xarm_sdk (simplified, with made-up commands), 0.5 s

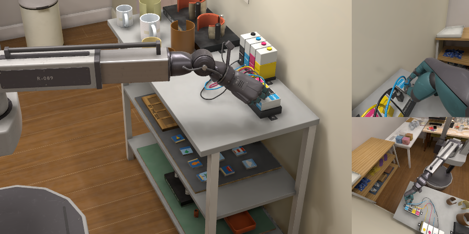R 887 -141 83, 65 35 -68, 46 -89 -1, 0, tips 16 38 121, 19 60 122, 7 32 70, -8 29 65, -17 31 57. Base. Camera 250 -1534 1105, 20 78 -59, 97 -25 -1
arm.set_servo_cartesian([886.8, -140.7, 83.3, -179.4, -47.4, 27.3])
arm.set_gripper_position(0)
arm.move_thumb(16.0, 37.6, 121.1)
arm.move_index(18.8, 60.4, 122.2)
arm.move_middle(6.8, 32.2, 70.2)
arm.move_ring(-8.0, 28.7, 64.6)
arm.move_little(-16.8, 31.0, 56.6)
base.move(0.0, 0.0, 0.0)

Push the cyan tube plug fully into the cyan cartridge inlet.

arm.set_servo_cartesian([885.7, -136.5, 68.8, -179.2, -47.2, 27.1])
arm.move_thumb(19.0, 63.6, 107.3)
arm.move_index(21.1, 34.1, 111.5)
arm.move_middle(6.8, 32.2, 69.6)
arm.move_ring(-8.7, 29.3, 63.5)
arm.move_little(-16.5, 31.1, 57.1)
base.move(-0.1, 0.0, 0.0)
